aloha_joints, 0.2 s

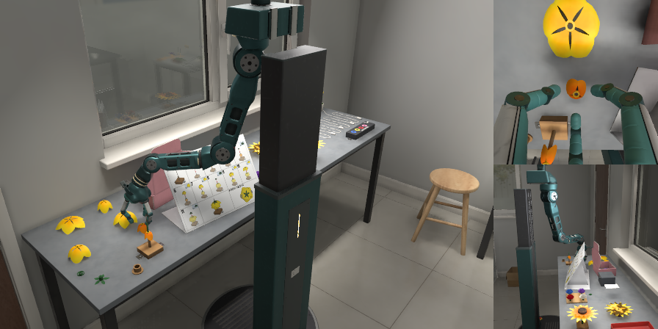R joints -48 10 77 14 -49 157, 345 327 63, 0 0 -100, -42 -91 0, 56, tips 0 -36 153, 31 18 153, -32 18 152. Torso joints 790. Base. Camera -907 972 996, 64 -62 -46, -70 -72 0
[-0.841, 0.175, 1.335, 0.251, -0.852, 2.746, 0.38, 0.000, -0.036, 0.153, 0.031, 0.018, 0.153, -0.032, 0.018, 0.152, 0.790, 0.000, 0.000, 0.000]

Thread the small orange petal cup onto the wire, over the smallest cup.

[-0.841, 0.175, 1.326, 0.253, -0.842, 2.742, 0.38, 0.000, -0.037, 0.153, 0.031, 0.018, 0.152, -0.032, 0.019, 0.152, 0.790, 0.000, 0.000, 0.000]
